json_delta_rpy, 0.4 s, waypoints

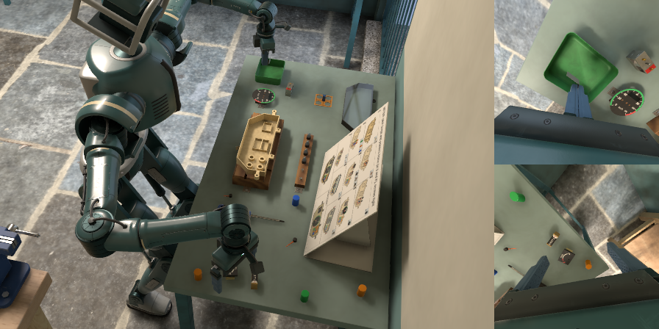R 438 -453 144, 0 1 -100, -49 -87 -1, 110. L 330 505 66, 1 0 -100, 40 -92 0, 0. Base. Camera 579 -1102 1256, -12 66 -74, 98 21 3

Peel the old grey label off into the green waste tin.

{"right": {"position": {"x": -0.2, "y": 0.4, "z": -0.4}}, "left": {"position": {"x": -0.1, "y": -2.7, "z": -35.0}}, "base": {"forward": 0.5, "left": -0.3, "turn_left": 0.0}}
